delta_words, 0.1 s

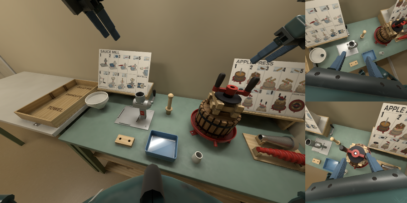R 384 110 366, -12 87 48, 97 0 25, 60. L -137 40 388, 35 87 35, 70 0 -71, 60. Base. Head 0 40. Camera 562, 0 64 77, 100 0 0

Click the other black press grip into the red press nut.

done
